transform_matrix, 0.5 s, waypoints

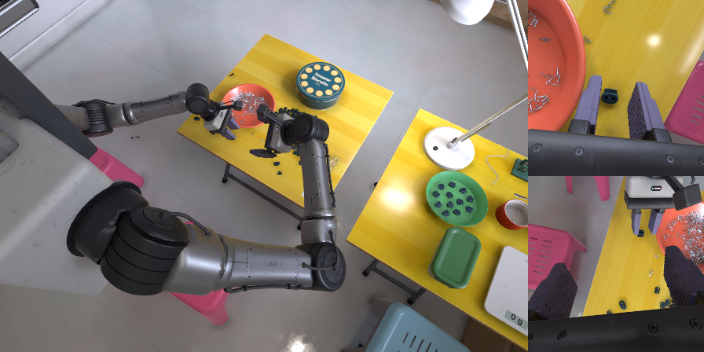R 448 -153 763, -16 77 -61, 91 35 21, 94. L 486 1 610, 17 -52 -84, -95 -31 0, 31. Base. Camera 62 -438 1525, 34 25 -91, 55 -83 -2
right matrix: -0.375 0.913 -0.160 0.448 0.529 0.352 0.772 -0.153 0.761 0.205 -0.615 0.763; gripper: 0.094
left matrix: 0.257 -0.952 0.168 0.486 -0.799 -0.307 -0.516 0.001 0.543 -0.002 -0.840 0.610; gripper: 0.031
base: 0.000 0.000 0.000

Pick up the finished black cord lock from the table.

right matrix: -0.375 0.913 -0.160 0.447 0.529 0.352 0.772 -0.153 0.762 0.205 -0.615 0.763
left matrix: 0.275 -0.946 0.172 0.489 -0.792 -0.324 -0.518 0.001 0.546 0.006 -0.838 0.576
